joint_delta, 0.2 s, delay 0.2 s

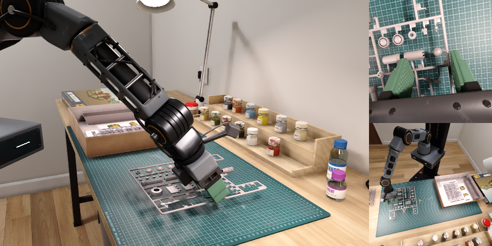R joints -6 61 72 45 30 104, 688 133 58, 36 39 -85, 72 -69 -1, 56. Torso joints 482. Camera 858 -507 400, -33 90 -29, 94 35 1

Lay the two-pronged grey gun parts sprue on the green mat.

R541599345456557528496
